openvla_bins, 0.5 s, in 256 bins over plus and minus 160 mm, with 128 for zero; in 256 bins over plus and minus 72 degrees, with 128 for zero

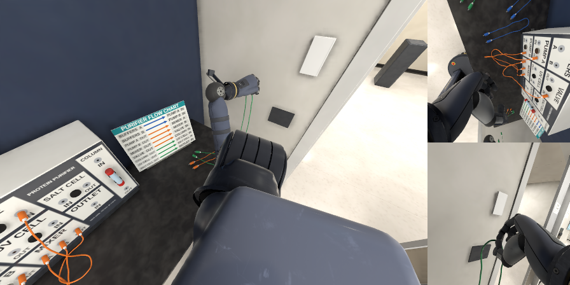R 173 -237 643, 49 4 87, 75 -53 -39, 0, tips 17 38 107, 19 51 108, 6 45 63, -10 43 56, -22 42 51. L -466 361 162, 7 -53 84, 10 -84 -54, 21, tips 17 -22 107, 17 -72 108, 6 -43 74, -10 -40 66, -21 -39 59. Base. Head -70 47. Camera 769, 0 -68 -74

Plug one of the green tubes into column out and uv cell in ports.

128 128 128 128 128 128 1 128 128 128 128 128 128 128 128 128 128 128 128 128 128 128 128 128 128 128 128 128 56 128 128 128 128 128 128 128 128 128 128 128 128 128 128 128 128 128 128 128 128
